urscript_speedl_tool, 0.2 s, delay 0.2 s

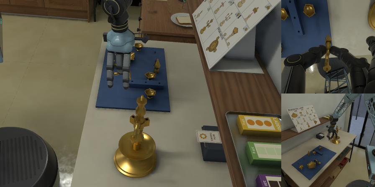R -10 681 947, 12 99 5, -19 7 -98, 5, tips 0 -15 175, 30 95 176, 0 13 177, -30 95 177. Camera 906, 5 65 76, 100 -8 0

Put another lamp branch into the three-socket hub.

speedl(in_tool([0.097, 0.207, -0.110, -0.09, -0.12, 0.50]), a=5)
rq_move(255)
set_thumb([0.000, 0.000, 0.000])
set_index([0.000, 0.000, 0.000])
set_middle([0.000, 0.000, 0.000])
set_ring([0.000, 0.000, 0.000])
